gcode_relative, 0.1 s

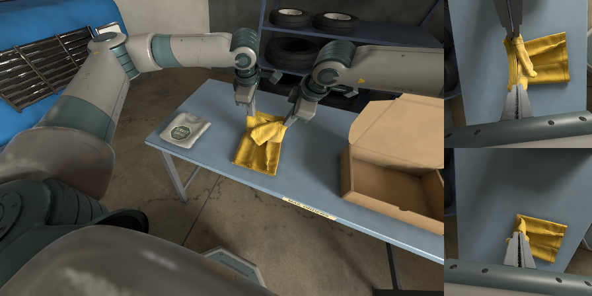R 631 8 173, 33 15 -93, -94 -7 -34, 3. L 630 146 173, 34 -10 -93, -94 -7 -34, 3. Base. Head 25 50. Camera 118 33 566, 58 27 -77, 42 -91 0

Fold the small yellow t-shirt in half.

T1 G91 G1 X1.1 Y0.1 Z-0.8 A0.0 B0.0 C0.0 S2.0
T2 G91 G1 X1.1 Y0.1 Z-0.8 A0.0 B0.0 C0.0 S1.9
M100 (base) -0.4 0.4 0.0
